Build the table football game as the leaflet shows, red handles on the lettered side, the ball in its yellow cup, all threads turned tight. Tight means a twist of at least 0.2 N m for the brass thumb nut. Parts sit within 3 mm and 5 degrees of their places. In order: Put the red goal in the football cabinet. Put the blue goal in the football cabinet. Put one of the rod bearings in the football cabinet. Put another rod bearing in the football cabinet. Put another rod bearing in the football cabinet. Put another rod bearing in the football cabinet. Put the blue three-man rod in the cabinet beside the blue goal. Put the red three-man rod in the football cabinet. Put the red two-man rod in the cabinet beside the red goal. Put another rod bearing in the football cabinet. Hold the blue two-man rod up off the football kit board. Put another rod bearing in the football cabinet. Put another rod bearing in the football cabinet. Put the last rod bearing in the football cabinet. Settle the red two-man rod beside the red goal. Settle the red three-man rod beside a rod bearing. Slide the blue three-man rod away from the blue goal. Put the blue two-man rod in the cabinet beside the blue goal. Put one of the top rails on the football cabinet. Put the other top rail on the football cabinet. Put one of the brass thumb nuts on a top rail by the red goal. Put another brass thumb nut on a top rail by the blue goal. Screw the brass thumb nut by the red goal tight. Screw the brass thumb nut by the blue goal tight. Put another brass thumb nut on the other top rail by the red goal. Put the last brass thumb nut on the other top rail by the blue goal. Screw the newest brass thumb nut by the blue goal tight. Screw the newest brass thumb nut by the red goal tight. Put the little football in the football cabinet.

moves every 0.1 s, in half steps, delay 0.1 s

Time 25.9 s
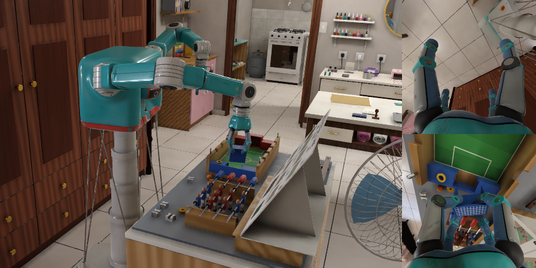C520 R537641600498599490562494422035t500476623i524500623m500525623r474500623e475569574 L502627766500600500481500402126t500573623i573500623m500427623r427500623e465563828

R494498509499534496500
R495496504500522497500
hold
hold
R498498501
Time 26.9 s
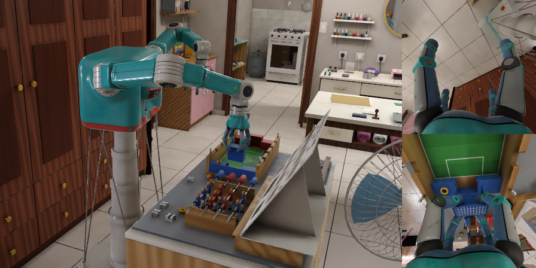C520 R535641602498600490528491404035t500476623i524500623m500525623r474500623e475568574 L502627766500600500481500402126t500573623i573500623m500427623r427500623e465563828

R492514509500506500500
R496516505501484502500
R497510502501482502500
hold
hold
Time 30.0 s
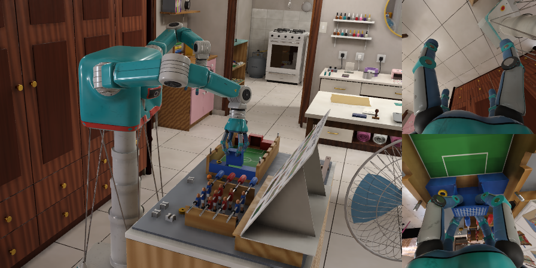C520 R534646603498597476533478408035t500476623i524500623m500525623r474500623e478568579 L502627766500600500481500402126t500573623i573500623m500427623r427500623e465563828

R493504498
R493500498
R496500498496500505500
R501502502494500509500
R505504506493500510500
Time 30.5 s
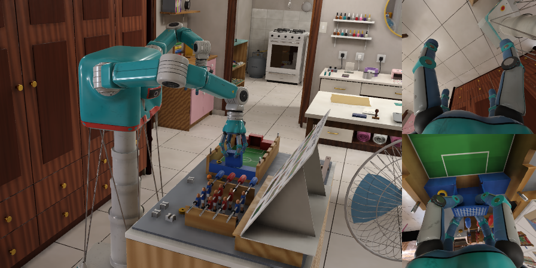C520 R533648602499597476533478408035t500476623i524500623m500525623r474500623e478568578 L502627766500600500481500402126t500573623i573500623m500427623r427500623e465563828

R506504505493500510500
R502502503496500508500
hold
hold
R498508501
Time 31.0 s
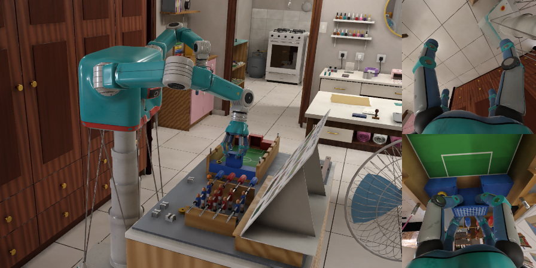C520 R534649603491596472535476409035t500476623i525500623m500525623r474500623e481571582 L502627766500600500481500402126t500573623i573500623m500427623r427500623e465563828

R498520501
R500526500
R500526500
R498522501
R498514501
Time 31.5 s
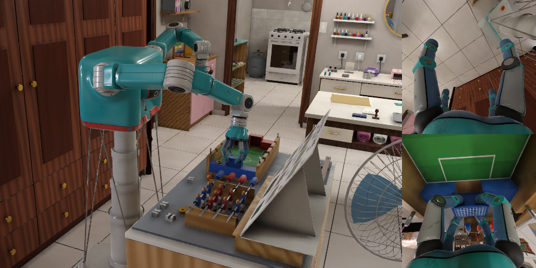C520 R534655603491596472535476409035t500476623i525500623m500525623r474500623e482574583 L502627766500600500481500402126t500573623i573500623m500427623r427500623e465563828

R498504501499500498500
hold
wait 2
Rt500498500i501500500m500501500r500500499
Rt500496500i504500500m500503500r498500499
Rt500495501i505500501m500504501r496500500
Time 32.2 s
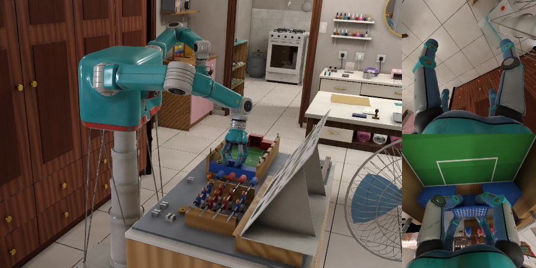C520 R534657603492595471535476409036t500476623i525500623m500525623r474500623e483575583 L502627766500600500481500402126t500573623i573500623m500427623r427500623e465563828

Rt500495500m500504500
hold
Rt500495501
Rt500495501i502500500
Rt500491501i506500500m500503500r497500500
R498494501t500490501
R498492504t500488501i508500500m500503500r496500500e502492506
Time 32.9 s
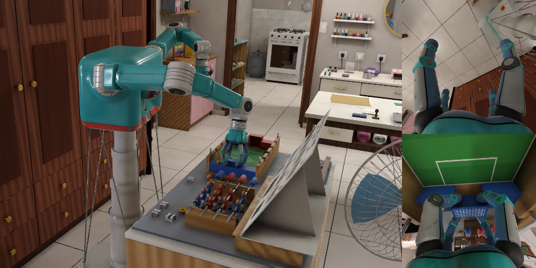C520 R534657603492595471534476409045t500473622i528500623m500531623r469500623e483575583 L502627766500600500481500402126t500573623i573500623m500427623r427500623e465563828

R499488506t500485501i512500500m500504500r496500500
R498486504t500486501i511500501
R498490501t500495500i505500500m500505500r496500500
R500492500t500502500i501500500
R498478501t500505500i499500500
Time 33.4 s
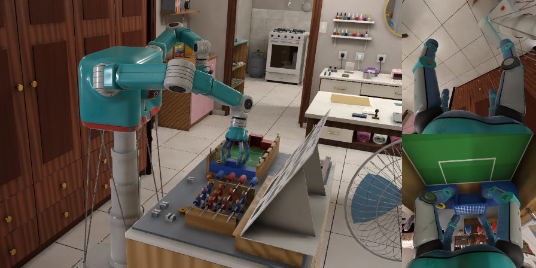C520 R534655604492596471534476409065t500458623i539500623m500536623r464500623e483574584 L502627766500600500481500402126t500573623i573500623m500427623r427500623e465563828

R496458498
R486450485501496502500r499500500
R474454472504492502500t500504500i496500500m500496500r504500500
R453468448507488502500t500512500i488500500m500488500r512500500
R436482428510484503500t500512500r512500500
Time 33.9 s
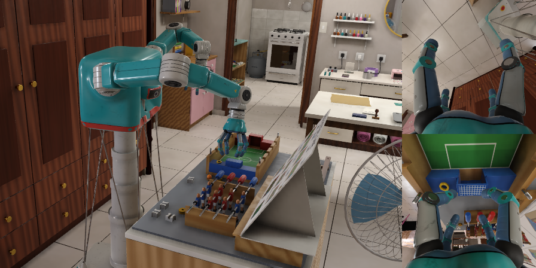C520 R531645600492596473538478410059t500464623i537500623m500536623r464500623e479568579 L502627766500600500481500402126t500573623i573500623m500427623r427500623e465563828

R426492418512482503500t500512500i488500500m500488500r512500500e419480419
R425494417511480502500t500505500i495500500m500495500r506500500
R425492417510480503500t500504500i495500500m500495500r504500500
R423496418510480503500t500502499i498500499m500497499r503500499
R425496417511480502500t500506498i492500497m500492497r508500497
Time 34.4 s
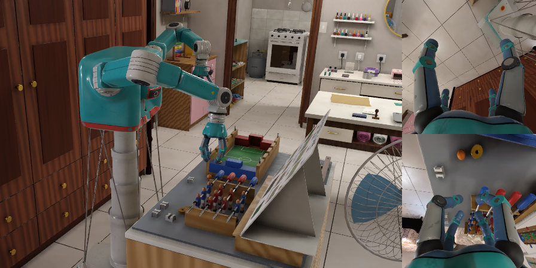C520 R511643578495598481554487417033t500477623i524500623m500524623r477500623e457564559 L502627766500600500481500402126t500573623i573500623m500427623r427500623e465563828

R425496417511480502500t500501499i498500499m500498499r502500499
R425498417511480502500t500503499i495500498m500495498r506500498
R425500417510480500500t500498502i501500502m500502502r497500502
R423502418510480500500t500501500i499500500m500499500r501500500
R424502419510480500500t500498501i502500502m500503502r496500502
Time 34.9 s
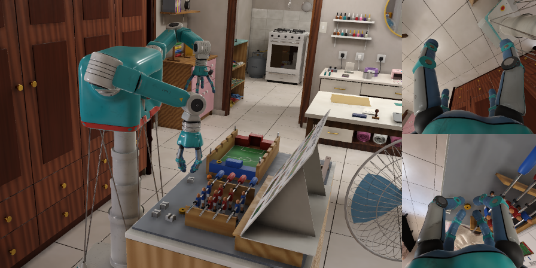C520 R492644556498600490569495428026t500480623i520500622m500519622r481500622e429565547 L502627766500600500481500402126t500573623i573500623m500427623r427500623e465563828

R426502418510480500500r497500501
R427504420510478500500
R432518426507476500500
R443532438507474500500
R463550460506474501500
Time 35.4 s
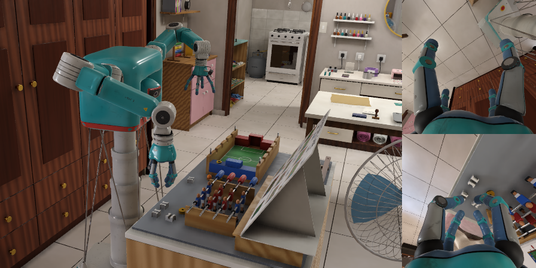C520 R473647535500600498582499443029t500479623i522500623m500521623r478500623e407566546 L502627766500600500481500402126t500573623i573500623m500427623r427500623e465563828

R482562479503474500500
R494560492500478500500
R499548498500482500500
R498528501500490500500
hold
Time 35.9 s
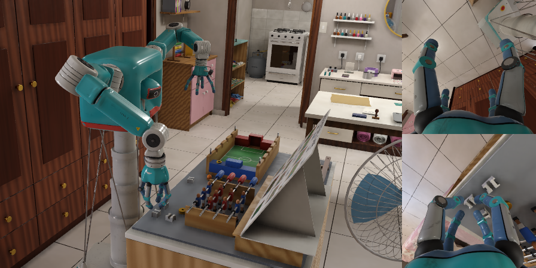C520 R469662531500600501592501461029t500478623i522500623m500521623r478500623e410568545 L502627766500600500481500402126t500573623i573500623m500427623r427500623e465563828

hold
hold
hold
R507506492499500498500e517498500
R513518488
R511524492
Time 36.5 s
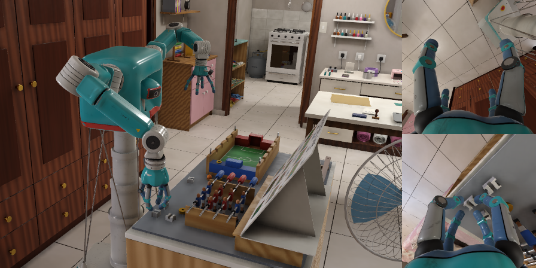C520 R470663530500600500592500461029t500478623i522500623m500521623r478500623e411568545 L502627766500600500481500402126t500573623i573500623m500427623r427500623e465563828

R502526496
R499514498
hold
hold
Rt500504500i496500500m500496500r505500500
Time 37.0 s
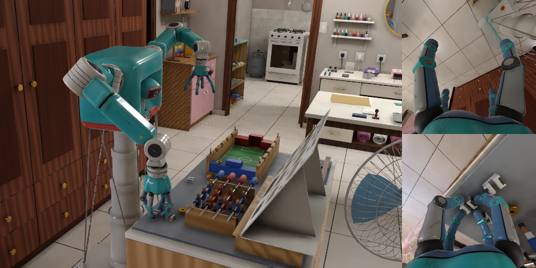C520 R471668529500600500592500461029t500478623i522500623m500521623r478500623e416570545 L502627766500600500481500402126t500573623i573500623m500427623r427500623e465563828

Ri495500500m500495500
Rt500505500i495500500m500495500r506500500
Rt500505500i494500500m500494500r506500500
Rt500505500i495500500m500494500r506500500
Rt500505500i494500500m500494500r506500500
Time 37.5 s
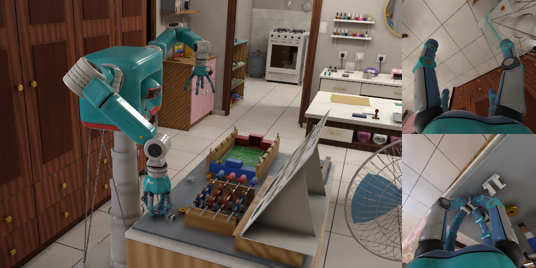C520 R471668529500600500592500461017t500485623i516500624m500516624r485500624e415570545 L502627766500600500481500402126t500573623i573500623m500427623r427500623e465563828

Rt500499500i499500499r501500499
Rt500503498i493500497m500494497r507500496
R499496498t500505497i492500495m500492495r509500495
R500480500i492500496m500493496
R500460500
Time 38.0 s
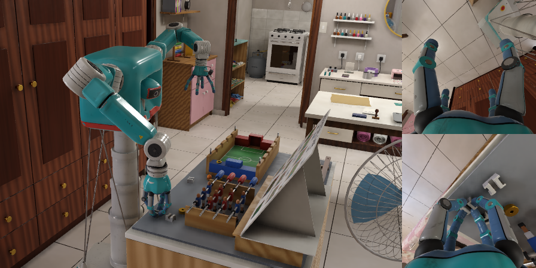C520 R471667529500600500592500461014t500486623i514500623m500513623r486500624e415570545 L502627766500600500481500402126t500573623i573500623m500427623r427500623e465563828

R498448501
R497444500
R498444501
R500446503
R502444503
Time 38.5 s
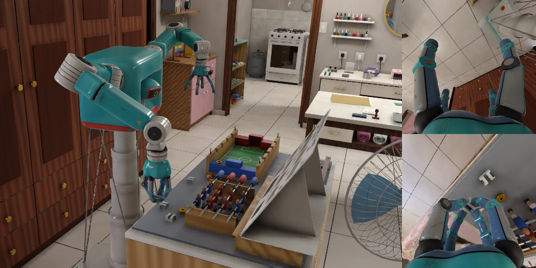C520 R471654529501600500592499461014t500486623i514500623m500513623r486500623e409567546 L502627766500600500481500402126t500573623i573500623m500427623r427500623e465563828

R509446508
R523452520500498500500
R538460534500496497500
R559474551500494497500
R574488565500492497500
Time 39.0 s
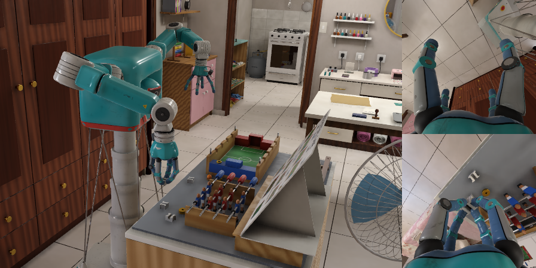C520 R479641536502600500593498463014t500486623i514500623m500513623r486500623e410565546 L502627766500600500481500402126t500573623i573500623m500427623r427500623e465563828

R581494571501490494500
R581494571501492494500e572492506
R580494570499492496500
R580494570499492496500
R579498571501492494500
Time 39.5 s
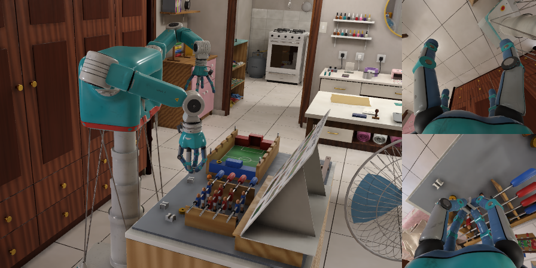C520 R499640554505600500595495471014t500486623i514500623m500513623r486500623e426564547 L502627766500600500481500402126t500573623i573500623m500427623r427500623e465563828

R580498570501492494500
R580498570501490494500i493499497r508499497
R579496571501490494500e580500533
R579498571499492496500i493499497r508499497
R579498571499492496500i493499497r508499496
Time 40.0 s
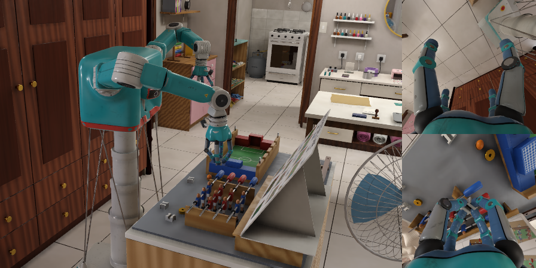C520 R521640573509600501597491478014t500486623i514500623m500513623r486500624e447564553 L502627766500600500481500402126t500573623i573500623m500427623r427500623e465563828

R579498571501492494500i493499497r508499496
R580498570501492494500i493499497r508499496
R579500571499490496500i493499497r508499496e572512559
R579500571499490496500i493499497r508499496e571516564
R579498571500492493500i493499497r508499496e569520568
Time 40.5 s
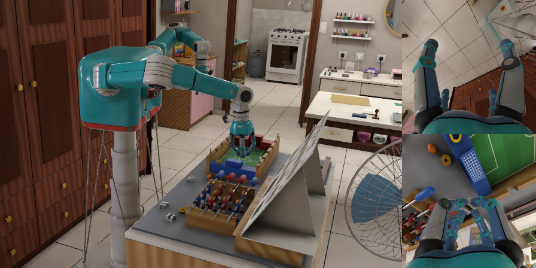C520 R543641592512599502598488487014t500486623i514500623m500513623r486500624e468568566 L502627766500600500481500402126t500573623i573500623m500427623r427500623e465563828

R576500571501494494500i493499497r508499496e563524573
R566502561499498496500i493499497r508499497
R553506547500506497500i493499497r508499497
R532508529503520498500i493498497r508498496
R512512513506532498500i493498497r508498496
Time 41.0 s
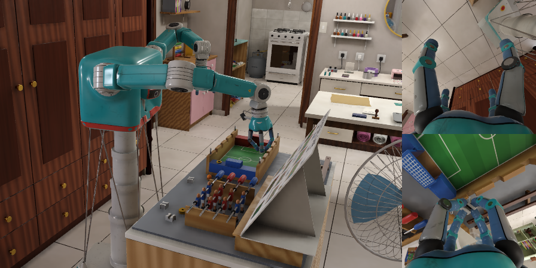C520 R561642608515599502598485486014t500486623i514500623m500513623r486500624e483574585 L502627767500600500481500402126t500573623i573500623m500427623r427500623e465563828

R502514503506534498500i493498497m500494497r508498496
R500512500504532499500i493498497r508498496
R500506500502520499500i493498497r508498496
Ri493498497r508498496
Ri493498497r508498496
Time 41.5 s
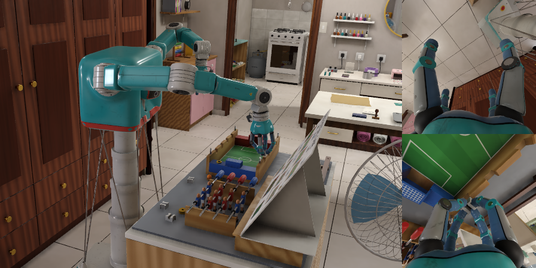C520 R562646609517599502591485462014t500486623i514500623m500513623r486500623e485577588 L502627766500600500481500402126t500573623i573500623m500427623r427500623e465563828

Ri493498497r508498497
Ri493498497r508498497
Ri493498497r508498497
R498502501501502502500i493498497r508498496
R498508501500504503500i493498497r508498496
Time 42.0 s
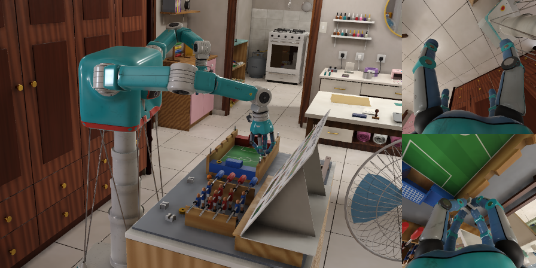C520 R562646609517599502591485462014t500486623i514500623m500513623r486500624e485576587 L502627766500600500481500402126t500573623i573500623m500427623r427500623e465563828

R498512501i493498497r508498496
R498512501t500505498i493498497r508498496
R499506498i493498497r508498496
R499500496i493498497r508498496
R502498496499500506500i493498497r508498496
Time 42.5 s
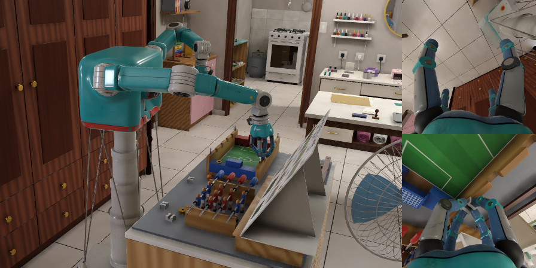C520 R562649608516599502591486460014t500486623i514500623m500513623r486500624e486579588 L502627766500600500481500402126t500573623i573500623m500427623r427500623e465563828

R504498499498500514500i493498497r508498496
R504502502497500520500i493498497r508498496
R502504503497500522500i493498497r508498496
R501504504498500517500i493498497r508498496
R498504504499500508500t500504498i494498497r508498496
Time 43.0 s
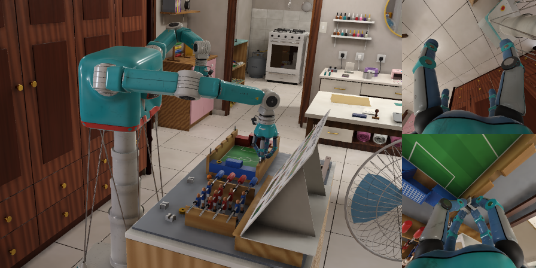C520 R563649608501600500592499460013t500486623i514500623m500513623r486500624e490584600 L502627766500600500481500402126t500573623i573500623m500427623r427500623e465563828

R498500501i493498497r508498496
Ri494498497r508498496
Ri494498497r508498496
Rt500502499i497499499m500497499r504499499
Rt500500501i500500501m500500501r501500500
